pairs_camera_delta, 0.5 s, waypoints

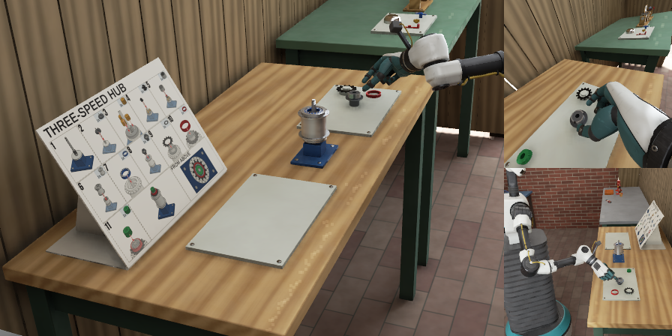R 309 -230 1891, -69 61 40, 11 -45 88, 27, tips 15 18 125, 15 76 126, 7 44 74, -10 40 66, -21 39 60. Base. Camera 735, -6 -89 -45

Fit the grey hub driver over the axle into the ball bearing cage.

position x=-27 y=+24 z=+16 rotation rx=+0.0 ry=+0.5 rz=+1.0 grip=+1 thumb thumb_x=+0 thumb_y=+0 thumb_z=+0 index index_x=+0 index_y=+0 index_z=+0 middle middle_x=-1 middle_y=+0 middle_z=+0 ring ring_x=+0 ring_y=+0 ring_z=+0 little little_x=+0 little_y=+0 little_z=+0 | base forward=+0 left=+0 turn_left=+0.0
